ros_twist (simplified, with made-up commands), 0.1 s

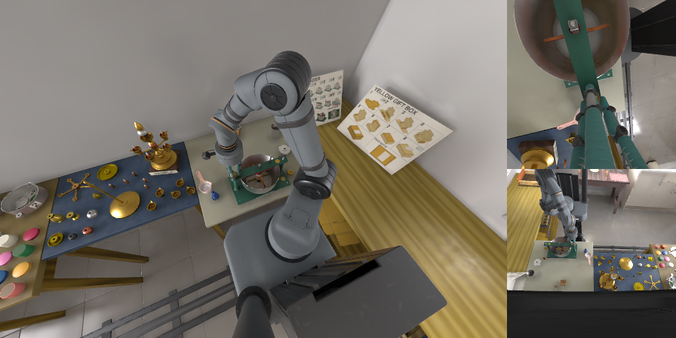R 392 80 163, -1 0 -100, -87 -50 1, 27. Base. Head -22 58. Camera 3 143 819, 49 -20 -85, -37 -93 0

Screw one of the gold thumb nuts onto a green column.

twist: {linear: {x: 0.001, y: 0.002, z: 0.010}, angular: {x: 0.00, y: -0.01, z: -2.23}}
gripper: {position: 0.012}
cmd_vel: {linear: {x: 0.000, y: 0.000}, angular: {z: 0.00}}
head: {pan: 0.00, tilt: 0.00}
